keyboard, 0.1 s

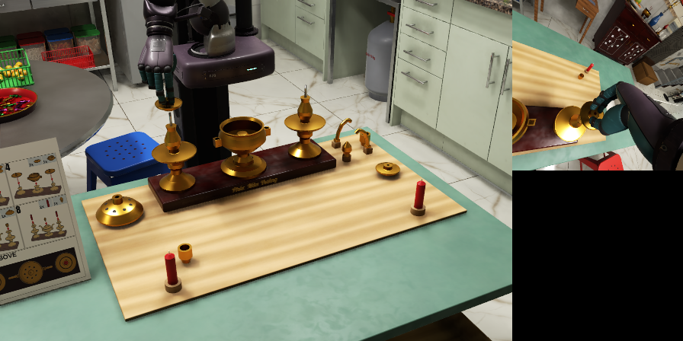R -217 536 1271, 0 100 0, -3 0 -100, 12, tips 15 33 124, 24 59 126, 6 61 125, -10 43 56, -22 42 51. Base. Camera 809, -1 50 86, 100 3 0

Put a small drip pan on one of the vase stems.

> f3 x12
